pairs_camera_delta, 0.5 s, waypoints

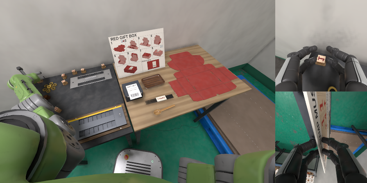R 658 402 269, 37 54 76, -38 -66 65, 0, tips 18 -7 145, 18 7 146, -18 7 146, -18 -6 146. L -773 -107 792, -48 -23 85, 82 -48 33, 23, tips 18 21 145, 18 -18 145, -18 -19 145, -18 20 145. Base. Head 8 55. Camera 1455, 0 -57 -82

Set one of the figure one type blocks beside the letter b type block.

R: position x=+0 y=-1 z=-1 rotation rx=-0.3 ry=+0.1 rz=-0.1 grip=+1 thumb thumb_x=+0 thumb_y=+25 thumb_z=-16 index index_x=+0 index_y=-36 index_z=-25 middle middle_x=+0 middle_y=-34 middle_z=-21 ring ring_x=+0 ring_y=+38 ring_z=-30 | L: position x=+0 y=+1 z=+1 rotation rx=-0.1 ry=+0.0 rz=+0.0 grip=+2 thumb thumb_x=+0 thumb_y=-2 thumb_z=+2 index index_x=+0 index_y=-2 index_z=+2 middle middle_x=+0 middle_y=-1 middle_z=+2 ring ring_x=+0 ring_y=+0 ring_z=+2 | base forward=+0 left=+0 turn_left=+0.0
